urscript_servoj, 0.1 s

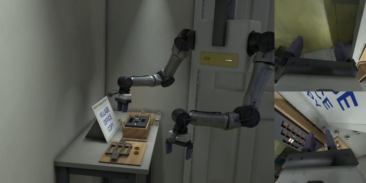R joints -35 33 34 112 45 -86 -8, 220 -549 122, 12 0 -99, -9 -100 -1, 32. L joints 22 -1 -42 79 14 -96 42, 449 -2 58, 0 0 -100, 0 -100 0, 94. Torso joints 516. Base. Camera 1644 666 612, -78 -60 -19, -62 79 3
servoj([-0.6120, 0.5777, 0.5884, 1.9549, 0.7888, -1.4983, -0.1347]) # right
rq_move(168) # right
servoj([0.3757, -0.0111, -0.7319, 1.3866, 0.2413, -1.6755, 0.7244]) # left
rq_move(0) # left
set_torso([0.516])
set_base([0.000, 0.000, 0.0000])

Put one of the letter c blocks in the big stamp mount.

servoj([-0.6213, 0.5339, 0.6800, 1.8470, 0.7633, -1.5290, 0.0079]) # right
set_base([0.000, 0.000, 0.0003])
